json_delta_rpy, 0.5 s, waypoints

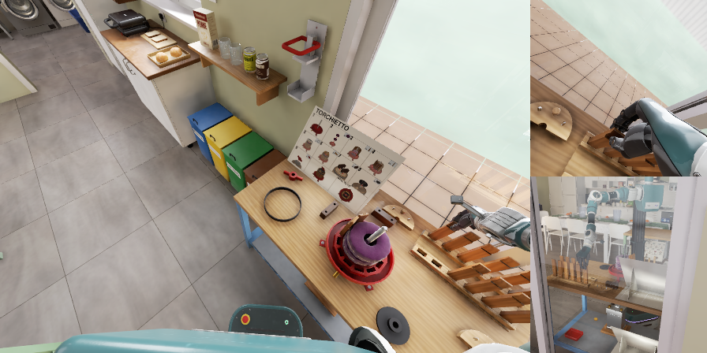R 436 -646 144, 0 0 -100, 71 -71 0, 5, tips 15 35 125, 24 55 126, 7 54 126, -9 41 58, -21 41 53. Base. Camera 125 -3 821, 58 4 -81, 6 -100 0

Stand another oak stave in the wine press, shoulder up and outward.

{"arm": {"position": {"x": -0.2, "y": 0.1, "z": 5.8}, "grip": 0.00, "thumb": {"thumb_x": 1.0, "thumb_y": 10.2, "thumb_z": -2.8}, "index": {"index_x": -1.3, "index_y": -5.7, "index_z": -2.0}, "middle": {"middle_x": -0.6, "middle_y": -5.8, "middle_z": -2.4}, "ring": {"ring_x": -0.6, "ring_y": 2.7, "ring_z": -2.6}, "little": {"little_x": 0.0, "little_y": 1.0, "little_z": -2.0}}}
